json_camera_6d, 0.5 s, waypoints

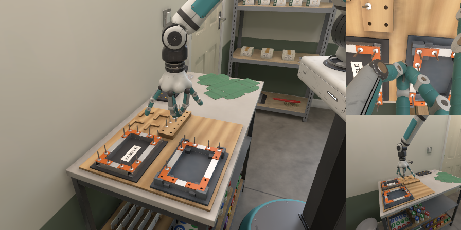R 11 -9 854, 3 86 50, 28 48 -84, 0, tips 0 -7 146, 99 -32 141, 5 6 147, -6 7 147, -92 -30 144. Base. Camera 560, -3 -87 -50
{"arm": {"position": [0.011, -0.009, 0.854], "rotation": [0.961, -0.162, 0.225, 0.275, 0.476, -0.835], "gripper": 0.000, "thumb": [0.000, -0.007, 0.146], "index": [0.099, -0.032, 0.141], "middle": [0.005, 0.006, 0.147], "ring": [-0.006, 0.007, 0.147], "little": [-0.092, -0.030, 0.144]}, "base": [0.000, 0.000, 0.000]}

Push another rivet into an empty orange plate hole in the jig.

{"arm": {"position": [-0.027, 0.085, 0.722], "rotation": [0.961, -0.159, 0.227, 0.276, 0.471, -0.838], "gripper": 0.000, "thumb": [0.000, -0.001, 0.143], "index": [0.101, -0.033, 0.140], "middle": [0.000, 0.000, 0.142], "ring": [-0.002, 0.001, 0.142], "little": [-0.092, -0.030, 0.145]}, "base": [0.000, 0.000, 0.000]}
